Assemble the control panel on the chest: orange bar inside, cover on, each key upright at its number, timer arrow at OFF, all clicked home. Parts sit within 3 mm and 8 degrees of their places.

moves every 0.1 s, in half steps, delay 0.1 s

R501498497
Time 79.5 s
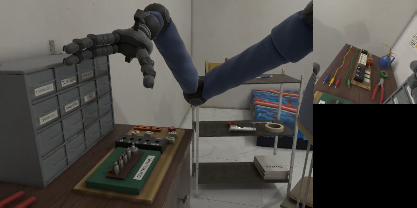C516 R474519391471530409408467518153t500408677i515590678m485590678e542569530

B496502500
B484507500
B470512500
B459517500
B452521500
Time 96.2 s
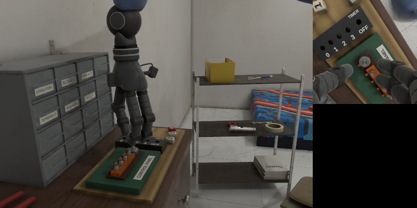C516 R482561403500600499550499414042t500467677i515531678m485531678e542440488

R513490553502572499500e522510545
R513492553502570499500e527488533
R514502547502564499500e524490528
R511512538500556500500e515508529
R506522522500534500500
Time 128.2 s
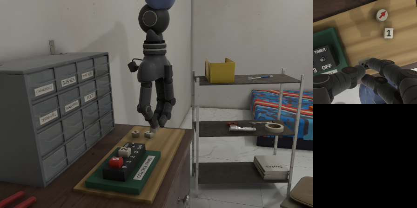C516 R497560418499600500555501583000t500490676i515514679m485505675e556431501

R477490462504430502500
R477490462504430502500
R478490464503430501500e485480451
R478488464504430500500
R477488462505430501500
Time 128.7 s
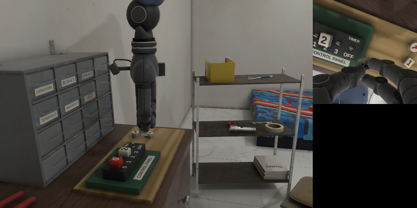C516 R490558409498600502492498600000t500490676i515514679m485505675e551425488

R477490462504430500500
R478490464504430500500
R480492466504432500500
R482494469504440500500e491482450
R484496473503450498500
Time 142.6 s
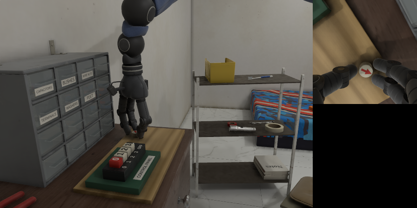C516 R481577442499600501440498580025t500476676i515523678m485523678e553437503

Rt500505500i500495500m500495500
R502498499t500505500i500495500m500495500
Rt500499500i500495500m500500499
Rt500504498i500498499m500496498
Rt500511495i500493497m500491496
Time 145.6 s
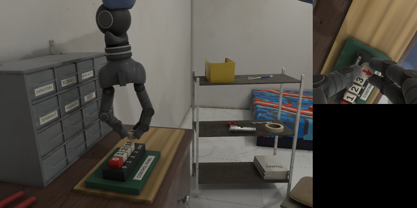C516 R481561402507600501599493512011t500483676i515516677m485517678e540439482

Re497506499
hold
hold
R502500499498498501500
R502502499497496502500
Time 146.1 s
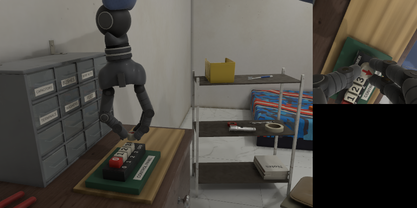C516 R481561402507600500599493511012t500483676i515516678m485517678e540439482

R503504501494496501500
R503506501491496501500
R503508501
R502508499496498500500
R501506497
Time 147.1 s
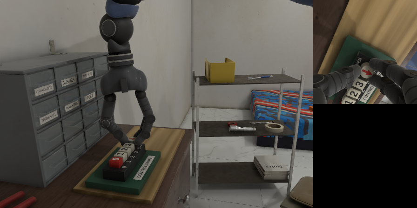C516 R481565402506600494599494515012t500483676i515516678m485517678e540443487

R502498496
hold
hold
hold
R502506499t500518492i500485494m500484494
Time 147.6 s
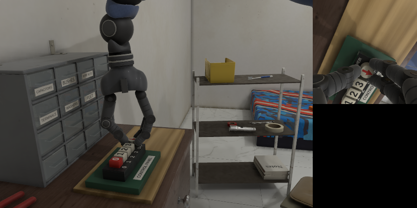C516 R481565402506600494599495515012t500483676i515516678m485517678e540443487

R502514499t500523489i500482492m500481492
R502518499t500524488i500480491m500479491
R502522499t500527486i500478490m500476489
R502522499t500531483i500476489m500474488
Rt500532482i500475489m500473488
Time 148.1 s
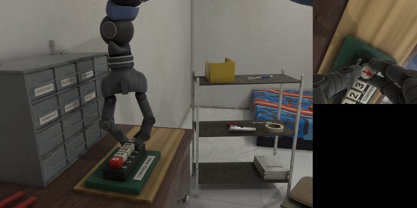C516 R481566402506600494599495515010t500484675i515516677m485517677e540444487

R503512498
R503502498t500531483
R503496498
R503492498
R503490498
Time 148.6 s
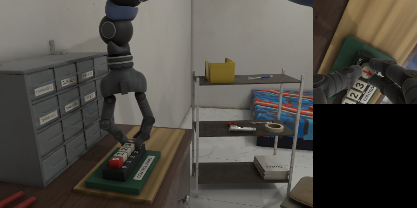C516 R481566402507600494599494515010t500484675i515516677m485517678e540444487

Rt500528485i500477490m500475489
R503492498t500531482i500475488m500473487
hold
Rt500525488i500481492m500479491
Rt500509497i500493498m500493498
R503488498t500499500i500501500m500501500
R503482498t500498500i500502500m500502500
R503474498t500498499i500503499m500503499
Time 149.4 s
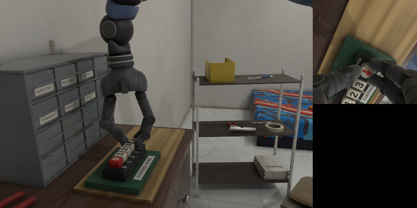C516 R481565402506600494599495515014t500481676i515517678m485518678e541443488

R503458498499500503500t500498499i500503499
R506446499500500507500i500503500m500504500
R519434500500502519500t500497501i500503501e537460531
R536434502501502532500t500494501i500506501m500506500e555456553
R546438503500500542500t500488501i500512501m500511500e564462564
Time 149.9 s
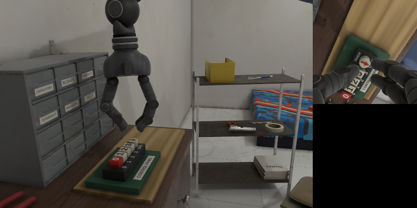C516 R484552403496600494599505514021t500478676i515521677m485522678e549434495

R549446504499500545500t500489501
R549450504497502546500
R545454501498502543500
R540460501499500538500
R533468501500500531500t500499500
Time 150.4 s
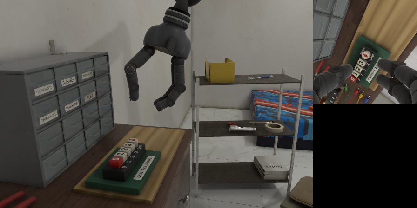C516 R494539404459591493590542513043t500467677i515532678m485532678e562427506

R523478500498500520500e522490513
R513486499500500512500
hold
hold
R502500499500500500500
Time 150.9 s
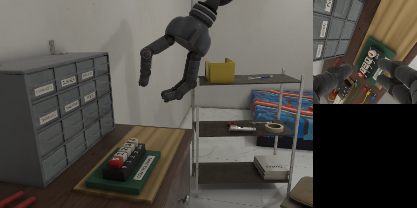C516 R499534405443582492581557512044t500466677i515532678m485532678e567423509

hold
hold
hold
hold
hold
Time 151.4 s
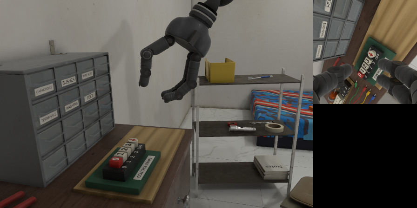C516 R499534405443582492581557512044t500466677i515532678m485532678e567424509

hold
hold
hold
hold
hold
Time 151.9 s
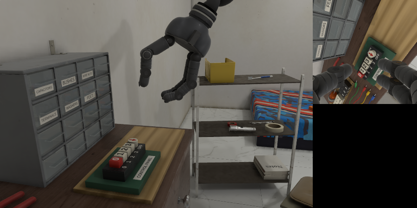C516 R499534405443582492581557512044t500466677i515532678m485532678e567424509

done
